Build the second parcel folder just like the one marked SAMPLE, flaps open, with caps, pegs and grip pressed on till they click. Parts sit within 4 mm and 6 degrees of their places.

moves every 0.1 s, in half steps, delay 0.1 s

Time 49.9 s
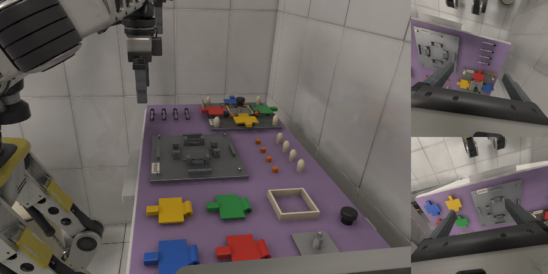C527 R467561423500600500488500599110e449519355 L466538506500600500487500599110e404496540

hold
L502502501500498500500
L505506505500492500500e505508505
L509514513498482499500e511520515
L514522524498472499500e516534525
L520532534496460501500e520548532
L523540545496446501500e519558538
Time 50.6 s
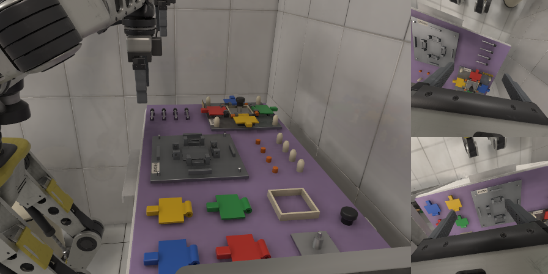C527 R467561423500600500488500599110e449519355 L469542511500600498466502594110e408503545

L524548558496436501500e516568541
L521554570498428501500e509574544
L517558579498420501500e501576542
L509558585499418502500e492574539
L499556589501418502500e487570536
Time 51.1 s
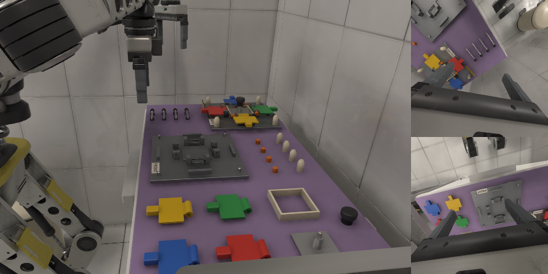C527 R467561423500600500488500599110e449519355 L474556528501600495417504556110e409523557

L494552587503422503500e479562532
L487548579505430503500e477548525
L485538566505442503500e478542519
L487526548504458501500e486530513
L492514529502476501500
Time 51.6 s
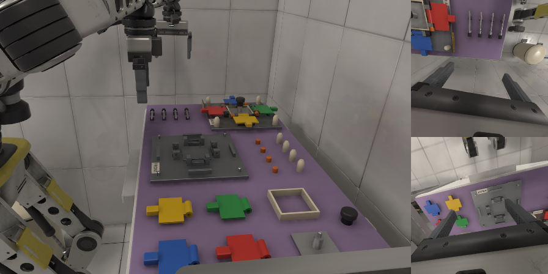C527 R467561423500600500488500599110e449519355 L472568549500600499400500494110e404536563

L497506512
hold
L501500498502500501500
hold
hold
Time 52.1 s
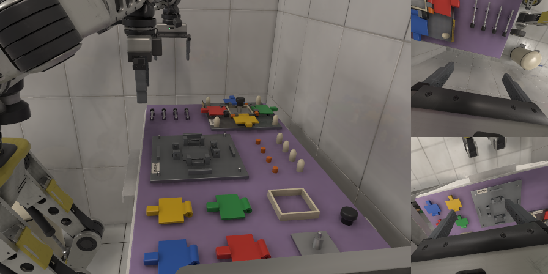C527 R467561423500600500488500599110e449519355 L471570552500600500401500487110e403536563

R499500502
R498502506504500501500
R495504511507498504500
R494506517511496507500e499500498
R491506525514496508500e498498499
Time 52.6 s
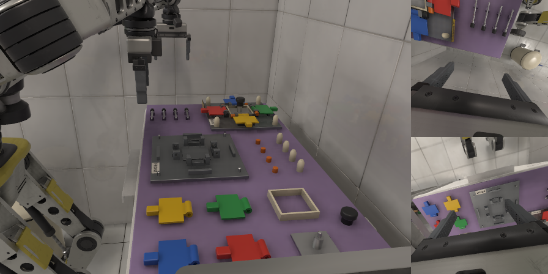C527 R467562425498600504486496599110e449519354 L471569552500600500401500487110e404536563

R489506532518496509500e499502496
R486506538522496510500e501504498
R485504542526498511500e501504498
R485502548528498511500e501506496
R484498554532498512500e501506496
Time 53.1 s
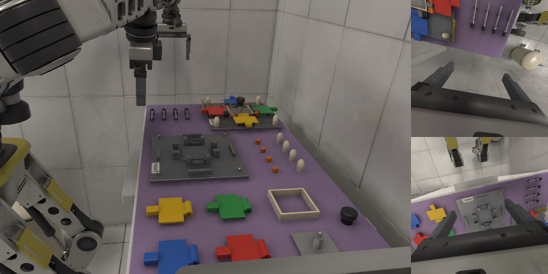C527 R463563435488596524485475596110e449520354 L471569552500600500401500487110e404536563

R487492559537500516500e500506494
R491486560539504516500e500506494
R496480561542506515500e500508494
R502474563544510514500e500508494
R510468563546516512500e499510489
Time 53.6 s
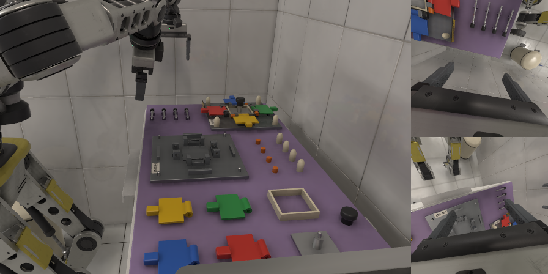C527 R461560452477579557493440580110e449522353 L471570552500600500401500487110e403536563

R522462559548520513500e499510489
R536458553548524513500e498508491
R550456544546530512500e498508491
R566456534545538510500e499512489
R581462521541544509500e499512489
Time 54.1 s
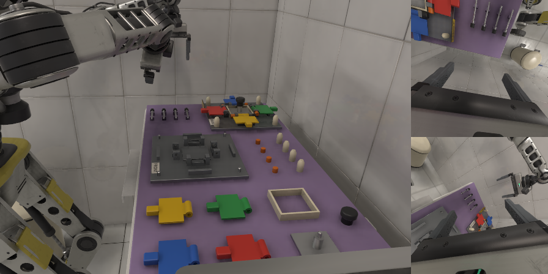C527 R473547467491540591519411540110e449524350 L471569552500600500401500487110e404536563

R595468506537550508500e498510491
R608478491533556509500e498510491
R617490473529560510500e500510494
R618496461528564518500e503514497
R604496467534560538500e510526503
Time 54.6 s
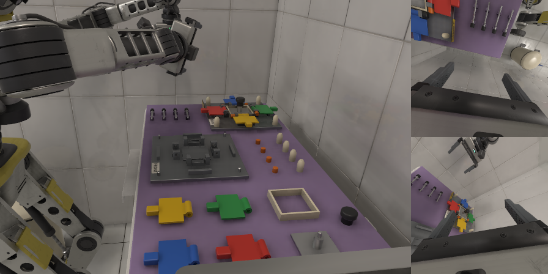C527 R502543463540512591539408496110e449528348 L471569552500600500401500487110e403536563

R579490483541548556500e515530512
R557496496545538566500e520536520
R544506497545534572500e520542520
R538522496542530575500e516542517
R531538494538528576500e515540521
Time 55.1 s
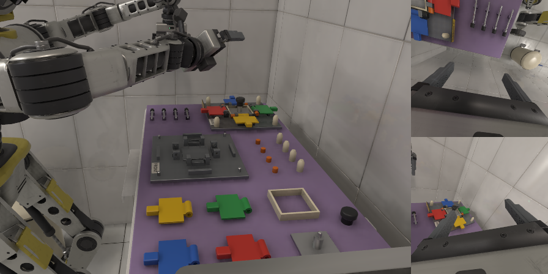C527 R518543460564512576571451449110e453537353 L471569552500600500401500487110e403536563

R525550490530530574500e512534518
R525558477520532573500e510524517
R519564466508534570500e508514517
R512572456497532567500e505502512
R507572440486532562500
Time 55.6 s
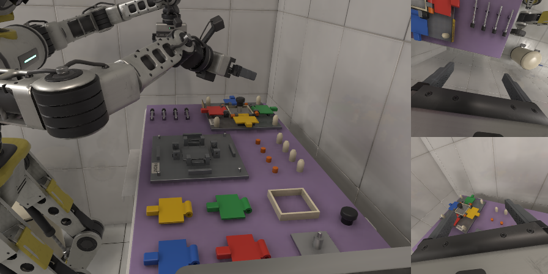C527 R524559454566545560562513423110e456543357 L471570552500600500401500487110e404537563

R501562424474530553500
R496550414467528547500
R487536414468524543500e498468506
R476526419473520540500e497466503
R467514427475516539500e495466503
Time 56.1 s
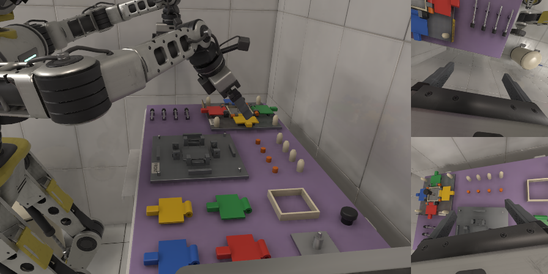C527 R523573433547584529531514406110e456536358 L471569552500600500401500487110e403536563

R465506435478514538500e497472505
R463498443481512534500e497474505
R461494451484510531500e497480503
R464490457487508528500e497482503
R468488465487506526500e497482505
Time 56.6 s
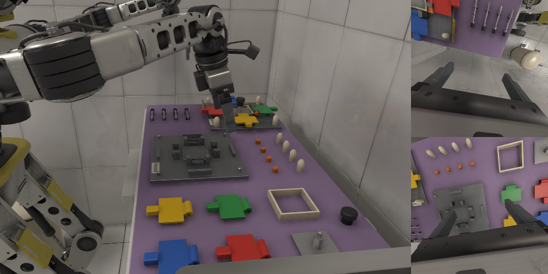C527 R512573416519598508517505402110e454529359 L471569552500600500401500487110e404536563

R472486472490504522500e497484505
R475488479494502517500e498488501
R480490482495502513500
R487492486497502510500
R491496494498502506500
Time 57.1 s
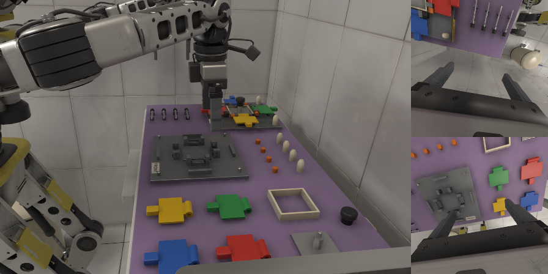C527 R505570409501600501513500401110e454526359 L471569552500600500401500487110e404536563

R497498497
hold
hold
B500500499
B500500495
B500500487
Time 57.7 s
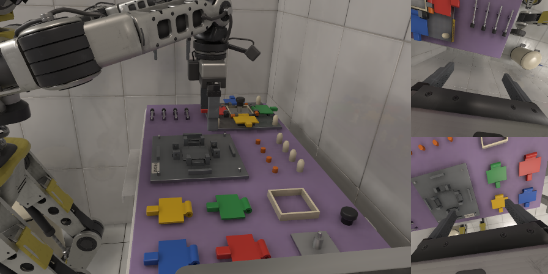C527 R505569409500600500512500401110e453526359 L471570552500600500401500487110e404536563

B500500478
R501500498 B500500470
L501500498 B500500462
R499500498 B500500455
L501500498 B500500448
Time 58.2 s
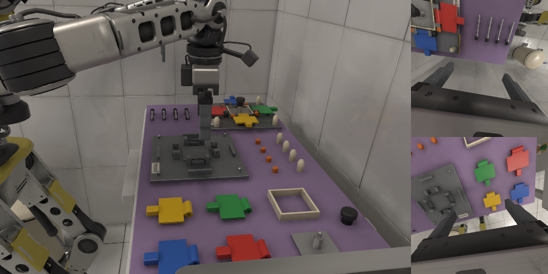C527 R500569394500600500501500400110e442526348 L483570539500600500400500498110e420536558

B500500442
L501500498 B500500437
R501500498 B500500432
B500500428
B500500424
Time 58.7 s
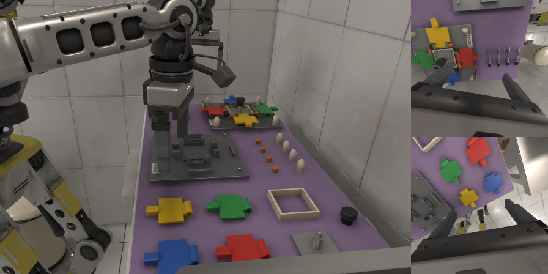C527 R483569360500600500474500403110e417526332 L506570505500600500403500525110e447536541

B500500422
L501500498500502500500 B500500420
B500500419
B500500419
B500500420
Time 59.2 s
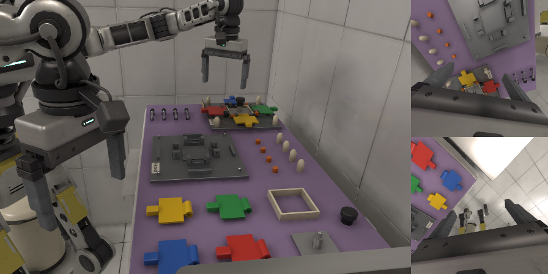C527 R457569331501600500449500414110e382526322 L518570464500600500414500552110e475536511

B500500422
B500500425
B500500429
B500500433
L501498502 B500500437
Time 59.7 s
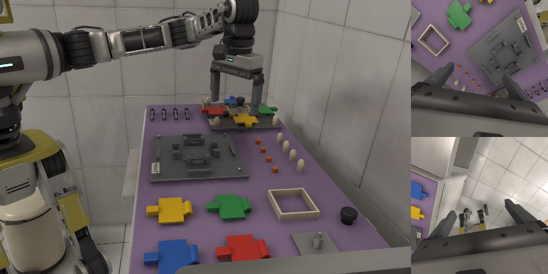C527 R418569309501600500425500434110e348526323 L518570416500600500435500576110e491536478

B500500443
B500500450
B500500457
R502500501 B500500464
B500500471
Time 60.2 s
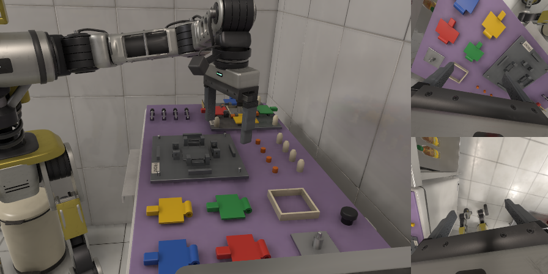C527 R395569302501600500414500448110e327526329 L512569390500600500449500586110e496536455

L501502502 B500500479
R502500501 B500500488
R504500501 L501500502500498500500 B502500495
B511500499
B525500500
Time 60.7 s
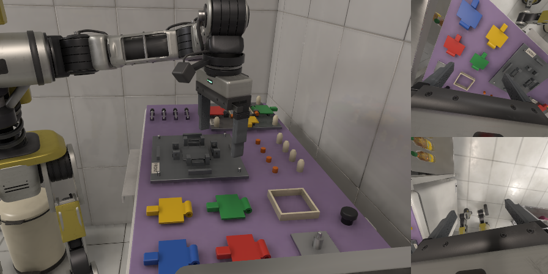C527 R388569300500600500412500453110e324526329 L510569382500600500453500588110e497536448

B534500500
R501504496 B532500500
B520500500
B506500502
B499500508
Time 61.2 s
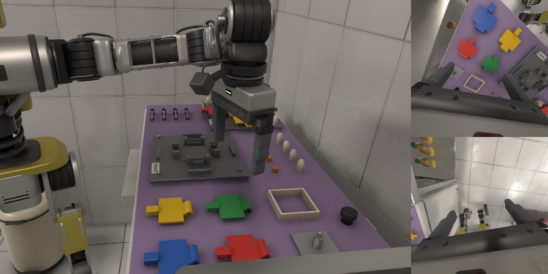C527 R395570287500600500412500453110e330526318 L517570369500600501453499588110e503536437

B499500516
B501500525
R502500499 L502502501 B502500533
B502500541
B503500548
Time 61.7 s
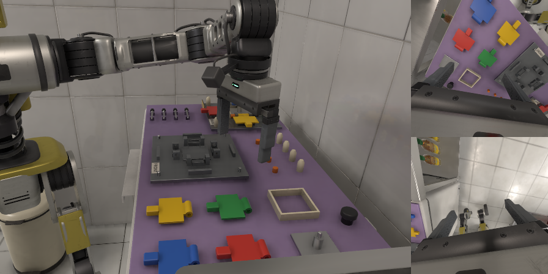C527 R410569290500600500417500444110e342526313 L522569385500600500444500583110e502536450

R502500501 L499500502 B504500554
B504500559
B504500565
R499500502 B505501570
R501500502500498500500 L501500502 B505501574
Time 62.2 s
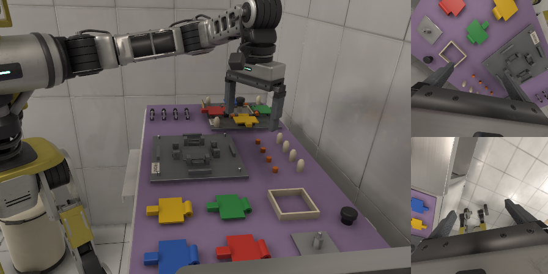C527 R442569301500600500433500426110e371526307 L529569419500600500426500567110e494536478

B505500576
B505500579
B505500580
B505501581
R500500500 B505501580
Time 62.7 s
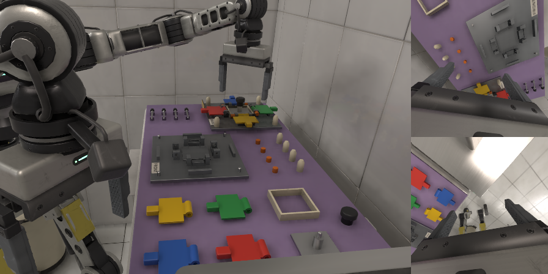C527 R479570325500600500459500409110e410526310 L526569464500600500409500541110e474536510

B505500579
B505500577
B505500574
B504500570
B504500566
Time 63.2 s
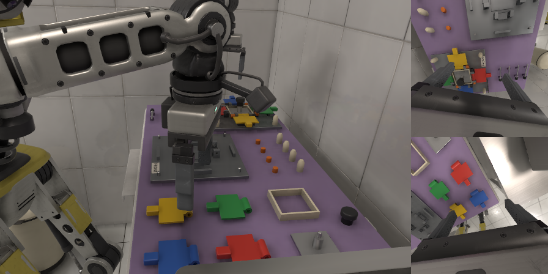C527 R504570355500600500485500401110e444526323 L512570501500600500401500516110e448536533

B504501561
R501500498 L501500498 B504501554
B503500548
L501500498 B502500541
R499500498 B502500534
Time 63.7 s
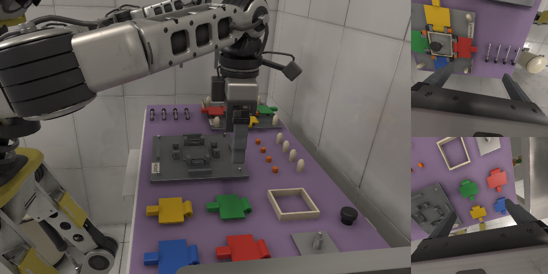C527 R518570382500600500506500400110e464526337 L494570527500600500400500494110e426536544

B502500526
R501500498500502500500 L502500499 B501500518
L503500497 B500500510
hold
hold
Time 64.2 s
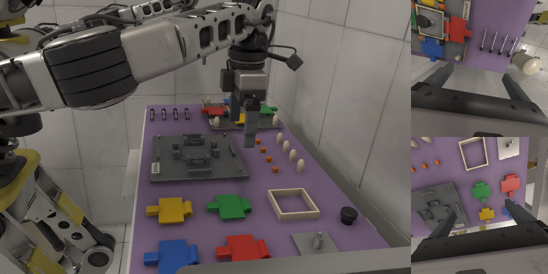C527 R521569392500600500513500401110e470526342 L487570535500600500401500487110e419536546

hold
hold
hold
R500510500e500510500 L500510500e500510500
R500526500e500526500 L500526500e500526500
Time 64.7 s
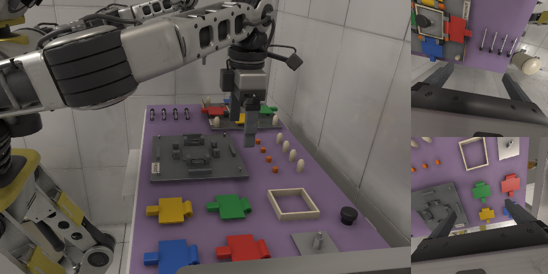C527 R521570392500600500513500401110e470527342 L487570535500600500401500487110e419537546

R500540500e500538500 L500540500e500538500
R500546500e500544500 L500546500e500544500
R500546500e500544500 L500544500e500544500
R500536500e499540502 L500536500e500540500
R500520500e499526502 L500522500e504526501
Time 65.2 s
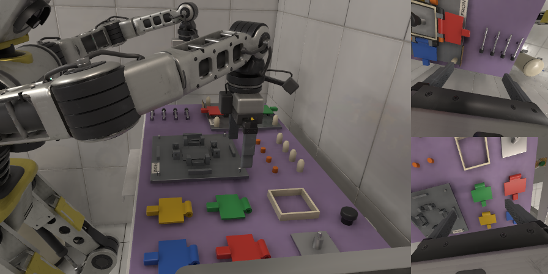C527 R521582392500600500513500401110e470539342 L487582535500600500401500487110e419549546

L500506500
hold
hold
hold
hold
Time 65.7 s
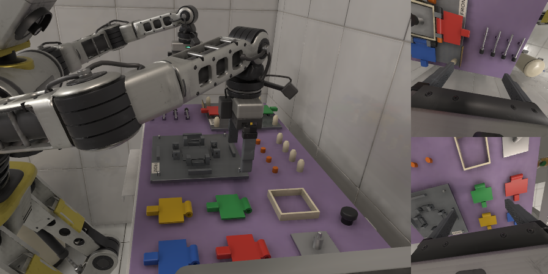C527 R521583392500600500513500401110e470540342 L487583535500600500401500487110e419550546

R499518498500500500492 L499528498500500500460
R499540498 L497556495500500500460
R499562496 L497578495500500500460
R498574493 L498586493498500499460
R498576493 L498570493498500499464
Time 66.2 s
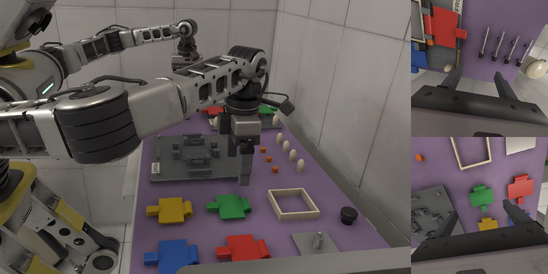C527 R520595391500600500513500401102e470546339 L486598533500600500401500487041e417555548

R497566495e502522492 L497544495
R497546495 L498520499
R499528498 L500506500
R498514499
R500504500
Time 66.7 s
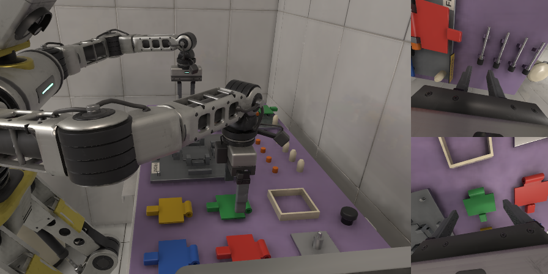C527 R520607390500600500513500401102e470550337 L486605533500600500401500487034e416557548

hold
hold
R500520500500500500492 L500500500
R500540500
R500542500
R500528500
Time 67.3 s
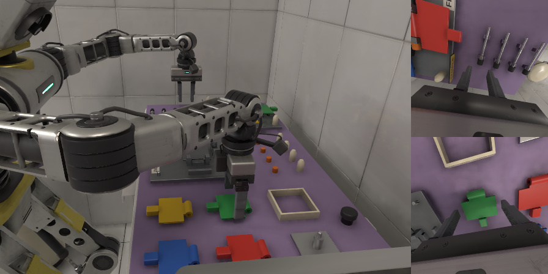C527 R520613390500600500512500401094e470553337 L486605533500600500401500487034e416557548

R500514500
R500504500500500500481
hold
R500496500
R501478502
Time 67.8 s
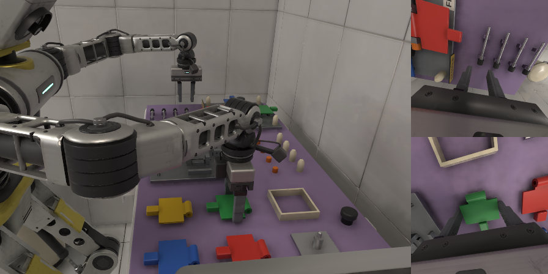C527 R520615390500600500513500401079e470554337 L486605533500600500401500487034e416557548

R501458504500506500494
R499460518500528500500
R499474535500552500500e509480527
R500486541499564502500e512484534
R499492543500566500500e512490534
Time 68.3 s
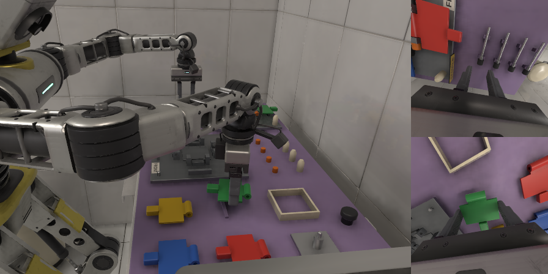C527 R520606396500600500479500402079e472549342 L486604533500600500401500487034e416557548

R499494543500566500500e510492534
R499494545500568500500e509492536
R499496545500568500500e511494538
R499496543500568500500e509492537
R499496543500568500500
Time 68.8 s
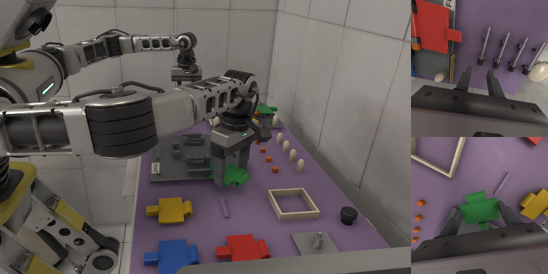C527 R519605409500600500424500435079e475547352 L486604533500600500401500487034e416557548

R501494544500568500500
R500494546500568500500
R499494545500568500500
R499494543500566500500
R499494543501566498500e503492542
